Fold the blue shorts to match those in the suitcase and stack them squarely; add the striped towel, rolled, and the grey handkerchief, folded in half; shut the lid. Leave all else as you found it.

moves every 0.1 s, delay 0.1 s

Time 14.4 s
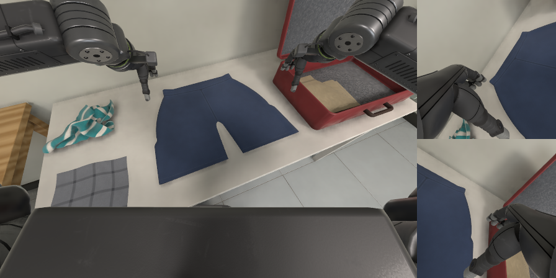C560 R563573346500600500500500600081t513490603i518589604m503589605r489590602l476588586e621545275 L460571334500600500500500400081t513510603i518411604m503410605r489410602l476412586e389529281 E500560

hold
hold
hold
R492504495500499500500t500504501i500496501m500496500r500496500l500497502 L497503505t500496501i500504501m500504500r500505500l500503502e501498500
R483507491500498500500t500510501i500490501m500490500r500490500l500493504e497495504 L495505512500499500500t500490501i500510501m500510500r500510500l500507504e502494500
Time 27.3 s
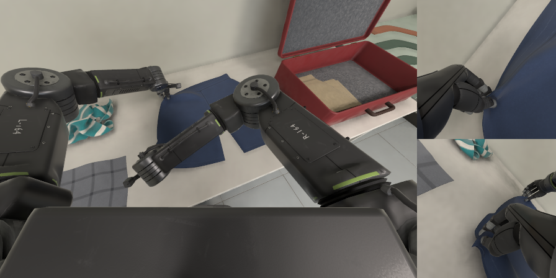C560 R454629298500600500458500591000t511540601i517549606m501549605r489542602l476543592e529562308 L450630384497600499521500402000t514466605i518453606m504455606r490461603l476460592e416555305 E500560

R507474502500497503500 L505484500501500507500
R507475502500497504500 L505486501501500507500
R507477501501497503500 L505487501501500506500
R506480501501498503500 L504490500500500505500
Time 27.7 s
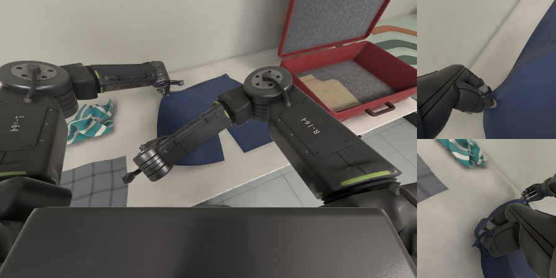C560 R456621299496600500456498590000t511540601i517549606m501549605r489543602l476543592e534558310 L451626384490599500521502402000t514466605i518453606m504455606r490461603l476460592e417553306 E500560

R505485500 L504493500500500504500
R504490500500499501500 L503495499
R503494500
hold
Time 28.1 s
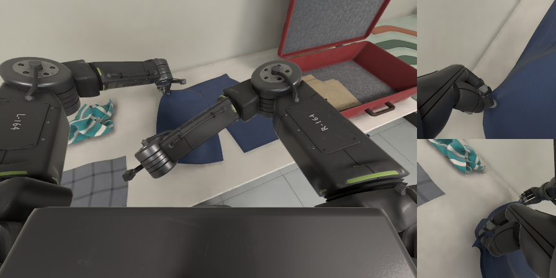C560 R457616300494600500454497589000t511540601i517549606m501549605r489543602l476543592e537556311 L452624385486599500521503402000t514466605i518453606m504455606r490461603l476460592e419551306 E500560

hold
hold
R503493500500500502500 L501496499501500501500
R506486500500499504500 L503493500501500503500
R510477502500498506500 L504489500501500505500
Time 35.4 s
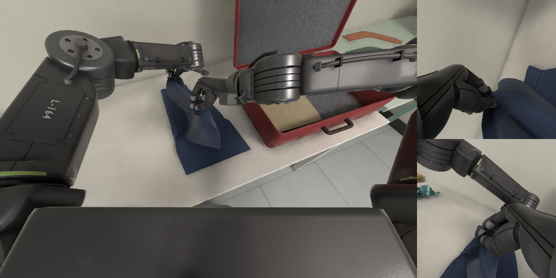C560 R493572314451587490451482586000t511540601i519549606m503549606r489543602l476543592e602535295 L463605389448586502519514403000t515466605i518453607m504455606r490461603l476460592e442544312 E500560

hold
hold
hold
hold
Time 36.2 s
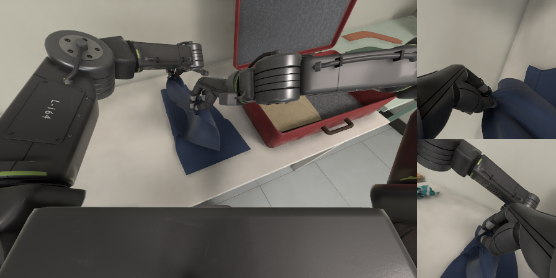C560 R493572313451587490452482586000t511540601i519549606m503549606r489543602l476543592e602535295 L463605389448586502519514403000t515466605i518453607m504455606r490461603l476460592e441544312 E500560

R478495489495499507500 L479490491501499503500e486487497
R475495488494499508500 L476489490501499504500e486482496
R474495487494498508500 L475490489500499504500e487482496
R474495487493498509500 L475490489500499504500
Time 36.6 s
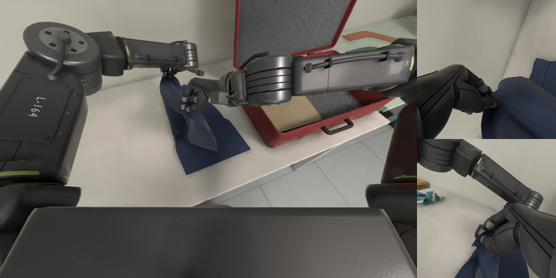C560 R487571311446583485452484586000t511540601i519549606m503549606r489542602l476543592e598537299 L457602387446584503519516403000t515466605i518453607m504455606r490461603l476460592e437540311 E500560

R473496487493498509500 L475490488500499504500
R473497487493498509500 L474491488501499504500
R473497487493499509500 L474491488501499503500
R474497487493499509500l501499500 L474492488501499503500
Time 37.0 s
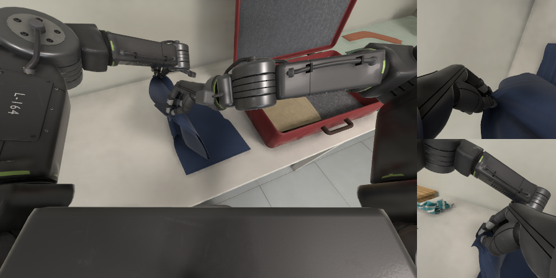C560 R478569307439576478451486586000t511540601i519549606m503549606r489542602l476543592e592541303 L449600384442582503519517403000t515466605i518453607m504455606r490461603l476460592e431535309 E500560

R474498487493499509500e480516511 L474491488501499503500
R474499486493499509500 L475492488501499503500
R474498487493499509500 L475493488501499503500
R476499487493499508500 L476494489501499503500
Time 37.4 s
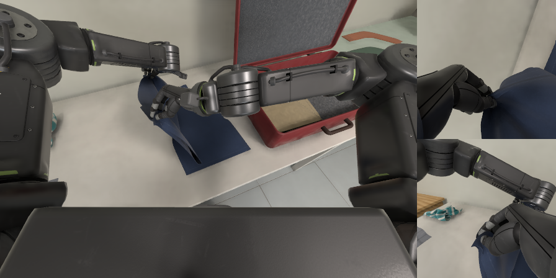C560 R470569303432568471451488587000t511540601i519549606m503549606r489542602l477542592e585546307 L441597380440580504519519404000t514466605i518453607m504455606r490461603l476460592e424532307 E500560

R478499489493499507500 L479495490
R483500490495499506500 L484496492500500502500e490495494
R487499493496499505500 L488496493
R493499495 L493497495
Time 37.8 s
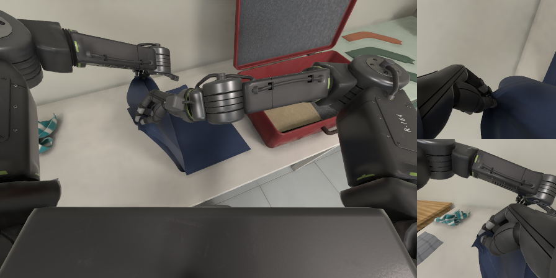C560 R462568299428560466451491587000t511540600i519549606m503549606r489542602l477542592e579552309 L434596377438578504520520404000t514466605i518453607m504455606r490461603l476460592e418531304 E500560

hold
hold
hold
hold
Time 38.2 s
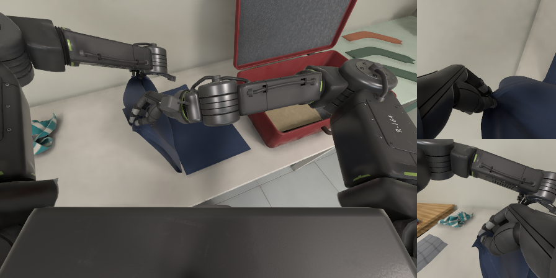C560 R460568298426557464451491587000t511540600i519549606m503549606r489542602l477542592e577554310 L432595376437578504519520404000t514466605i518453607m504455606r490461603l476460592e417529303 E500560

hold
hold
R502500498 L502498499
hold
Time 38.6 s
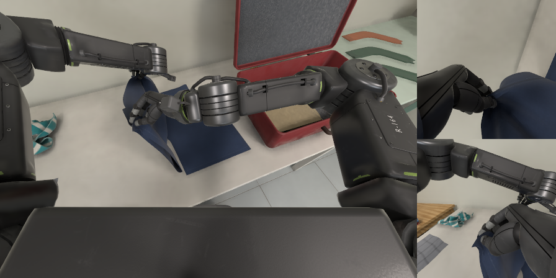C560 R460568298426557464451491587000t511540600i519549606m503549606r489542602l477542592e577554310 L432595376437578504519520404000t514466605i518453607m504455606r490461603l476460592e417529303 E500560

hold
hold
hold
hold
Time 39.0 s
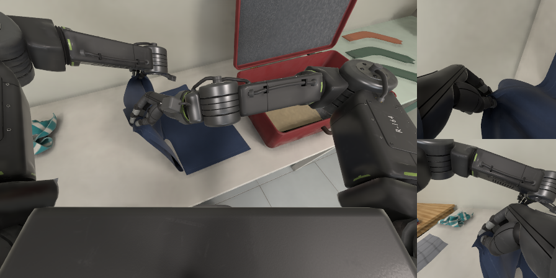C560 R461568298426557464451491587000t511540600i519549606m503549606r489542602l477542592e577554310 L432595376437578504519520404000t514466605i518453607m504455606r490461603l476460592e417529303 E500560

hold
hold
hold
hold
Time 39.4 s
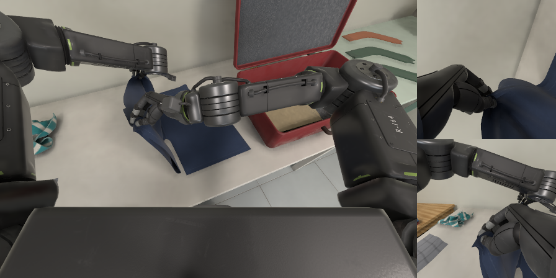C560 R461568298426557464451491587000t511540600i519549606m503549606r489542602l477542592e578554309 L432595376437578504519520404000t514466605i518453607m504455606r490461603l476460592e417529303 E500560

hold
hold
hold
hold
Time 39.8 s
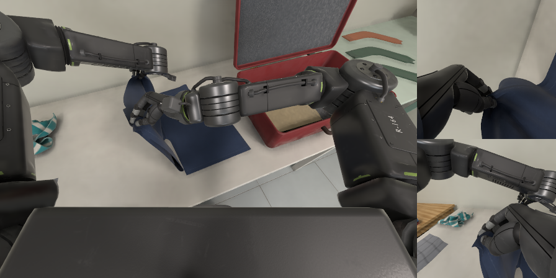C560 R461568298426557464451491587000t511540600i519549606m503549606r489542602l477542592e577554309 L432595376437578504519520404000t514466605i518453607m504455606r490461603l476460592e417529303 E500560

hold
hold
hold
hold
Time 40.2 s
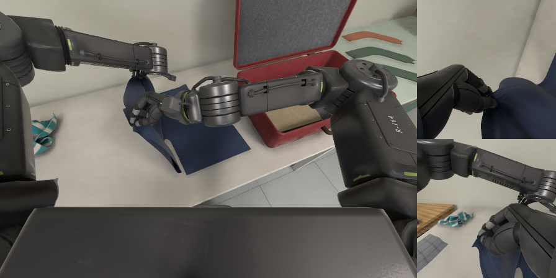C560 R461568298426557464451491587000t511540600i519549606m503549606r489542602l477542592e577554310 L432595376437578504519520404000t514466605i518453607m504455606r490461603l476460592e417529303 E500560

hold
hold
R501500499
R500505499 L501500500501500501500
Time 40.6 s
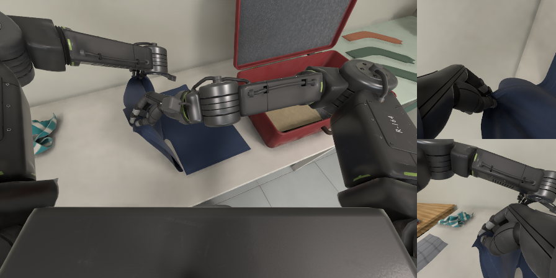C560 R461568298426557464451491587000t511540600i519549606m503549606r489542602l477542592e577554310 L432595376437578504519520404000t514466605i518453607m504455606r490461603l476460592e417529303 E500560

R500510498 L502502500
R500515498 L503504501
R501516498 L505506501
R504514499500501501500e506510497 L507507502
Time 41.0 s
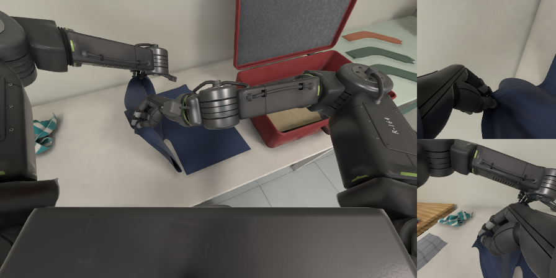C560 R461571298426557464451491587000t511540600i519549606m503549606r489542602l477542592e577556309 L433596377436577504519521404000t514466605i518453607m504455606r490461603l476460592e418530304 E500560

R509509501499501501500e511507495 L510508503
R516505504498501502500e519504492 L512508503
R522503507498502502500e525503489 L514508504
R527502509498502502500e531499487 L514508504
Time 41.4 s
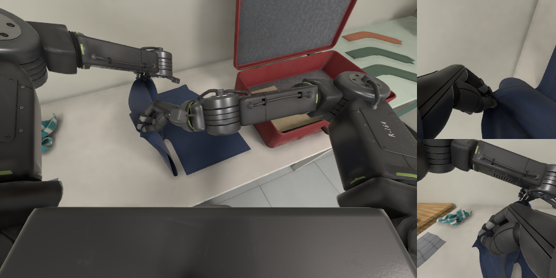C560 R463575298425556464452492587000t511540600i519549606m503549606r489542602l477542592e580560308 L435598378436577504519521404000t514466605i518453607m504455606r490461603l476460592e421532306 E500560

R528502509498502502500 L515508504
R527503509 L514508504
R524504508498501501500 L515508504
R522507508498501500500 L514509504
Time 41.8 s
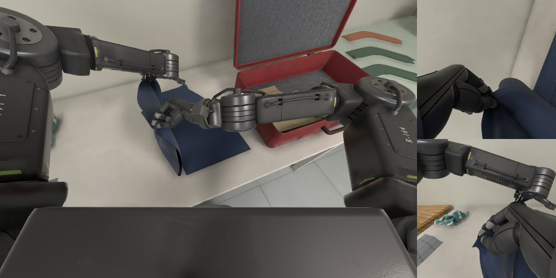C560 R471575302423554465454493588000t511540600i519549606m503549606r489542602l477542592e590559304 L440601379436577504519521404000t514466605i518453607m504455606r490461603l476460592e425534308 E500560

R521509507 L514509504
R520512507498502499500 L514510505
R519513507 L514510505
R519514507499502499500 L514510504
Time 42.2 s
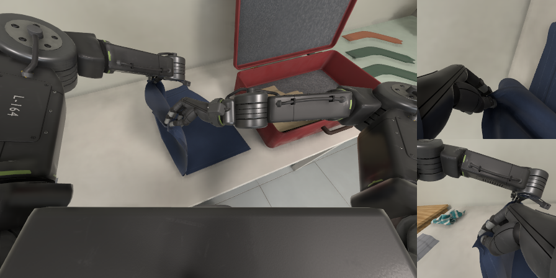C560 R478578305423553464455494589000t511540600i519549606m503549606r489542602l477542592e597559299 L444604381436577504519521404000t514466605i518453607m504455606r490461603l476460592e429537309 E500560

R519514507499502499500 L513511504
R518514506 L513510504e518510505
R517514506499501498500 L512510504
R517514507499501498500 L512510504
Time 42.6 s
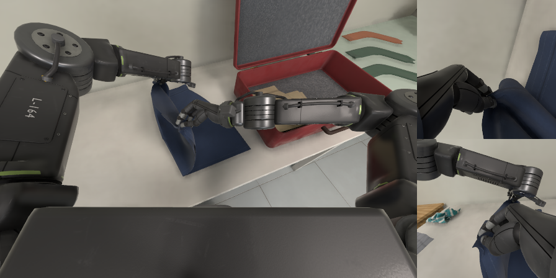C560 R484583307423553465457496590000t511540600i519549606m503549606r489542602l477542592e602560295 L448608383436577504519521404000t514466605i518453607m504455606r490461603l476460592e434541311 E500560

R517514507499501497500 L512510503
R517514506500502497500 L512510503
R517515506 L511510503
R517516506500501498500e510495491 L511510503
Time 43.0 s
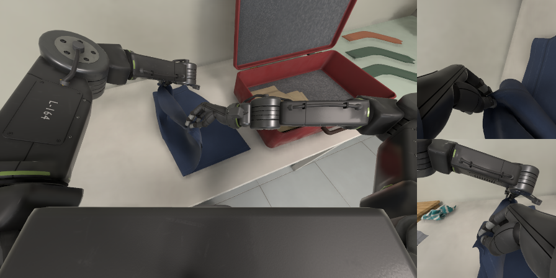C560 R489588310424555466458498591000t511540600i519549606m503549606r489542602l477542592e606559292 L452611385436577504519521404000t515466605i518453607m504455606r490461603l476460592e438544312 E500560

R516516506500501498500e509495492 L511510503
R514515505500501498500e507494494 L510509503
R513513504500501498500e506497494 L508508502
R510511503499501498500e504497496 L506506502
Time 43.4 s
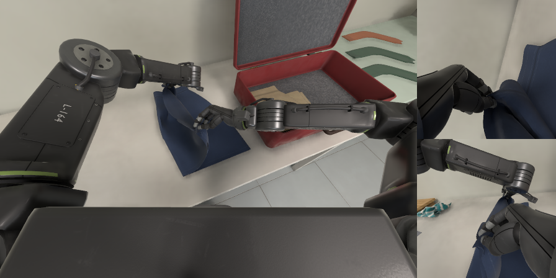C560 R494593312424556467459499591000t511540600i519549606m503549606r489542602l477542592e609558289 L456615386436577504519521404000t515466605i518453606m504455606r490461603l476460592e443548313 E500560

R507508502e503499497 L504504501
R504505501e502497499
R502503500500501499500
hold
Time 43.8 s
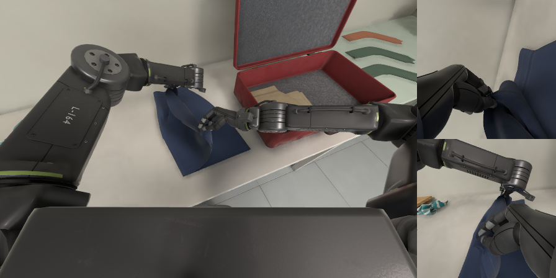C560 R497596313425557467460500592000t511540600i519549606m503549606r489542602l477542592e611558287 L458617387436577504519521404000t515466605i518453606m504455606r490461603l476460592e445550313 E500560

hold
hold
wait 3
R498499499 L498499499
hold
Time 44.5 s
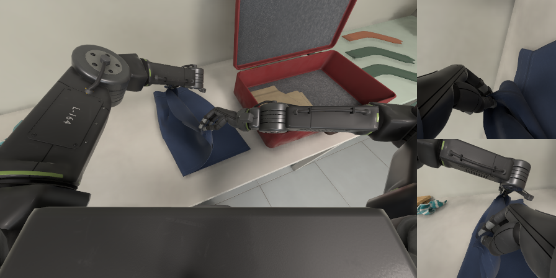C560 R498596313425557468461500592000t511540600i519549606m503549606r489542602l477542592e611558287 L458617387436577504519521404000t515466605i518453606m504455606r490461603l476460592e445550313 E500560

hold
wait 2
R502502499 L502501499
R506505501 L504503500501500501500
R510509503501500499500 L507505501501501501500
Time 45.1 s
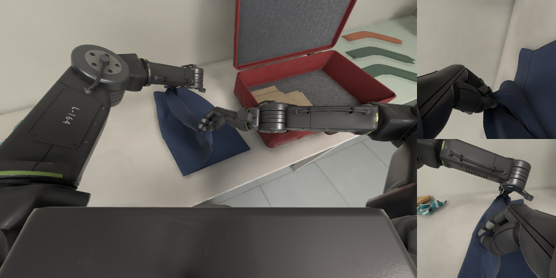C560 R498596314425557468461500592000t511540600i519549606m503549606r489542602l477542592e611558287 L458617387436577504519521404000t515466605i518453607m504455606r490461603l476460592e445550313 E500560

R514512505501500498500 L509505502501502502500
R516515505 L510506503502502502500
R517515505501501498500 L510507503
R517515505501501498500 L510507503502502501500
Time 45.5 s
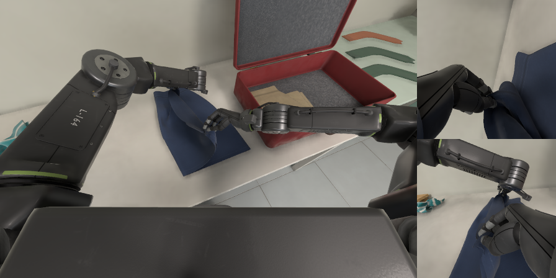C560 R502600315425559468460500592000t511540600i519549606m503549606r489542602l477542592e613557285 L460619388435576506518523404000t515466605i518453607m504455606r490461603l476460592e448553313 E500560

R517515506 L510506503502503501500
R517515506501500498500 L510506502502503501500
R517515506501500497500 L509506503502503501500
R517515506501501496500 L509505503502503501500
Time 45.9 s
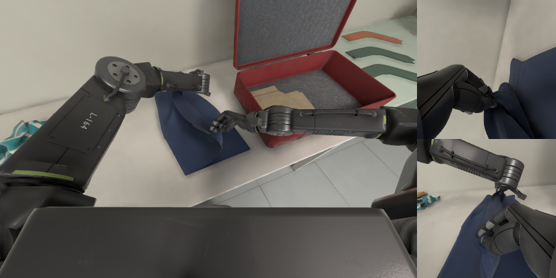C560 R507605317426560469461500592000t511540600i519549606m503549606r489542602l477542592e614556283 L463621389434575509515525404000t515466605i518453607m504455606r490461603l476460592e452556312 E500560

R517515506502501495500 L508505502502502501500
R517515506502501494500 L509505502502503501500
R517515506503501493500 L508505502e508513497
R517514506503501493500 L507505502502503500500e506513498
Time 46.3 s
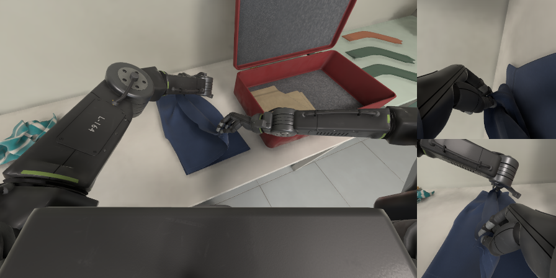C560 R513610320429564471462500592000t511540600i519549606m503549606r489542602l477542592e615553282 L467623390433574512512527404000t515466605i518453607m504455606r490461603l476460592e455559312 E500560

R517514505503500493500 L506505502503503500500e505514498
R517514506503500493500 L507504502503503500500e505513497
R517514506503501493500r501498500 L507504502503503500500e505513497
R517514506503501492500 L507504502502503500500e506513497
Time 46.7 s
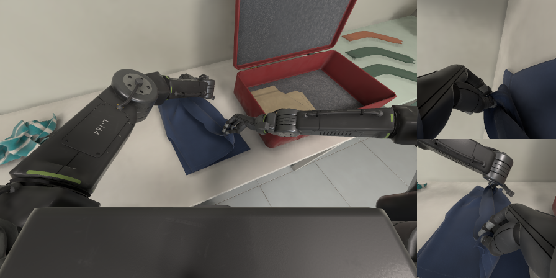C560 R519615322433570473462499593000t511540600i519549606m503549606r489543602l477542592e616551282 L469625392434573516509529405000t515466605i518453607m504455606r490461603l476460592e457562311 E500560

R517514506503501491500 L507504503502504500500e506512497
R517513505504500490500m501485492 L507503503503504500500e505511497
R516513505504500489500 L508503503503505500500e505510497
R515512504504500488500 L508503502503505500500e503510497
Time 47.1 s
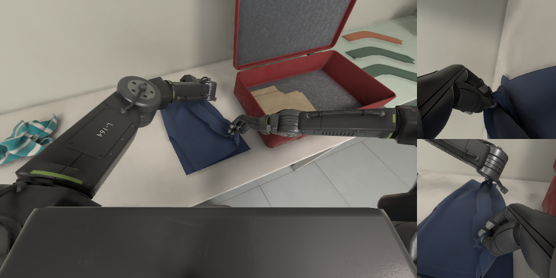C560 R525620325440576476463499593000t511540601i519549606m504549606r489543604l477542592e616551281 L472626393434573520506531405000t515466605i518453607m504455606r490461603l476460592e458565310 E500560

R514510504504500489500 L507502502502505500500e503509498
R511508503503500491500 L505501501502504500500e502508498
R508506502503500493500r501492496 L504501501e502508497
R505504501
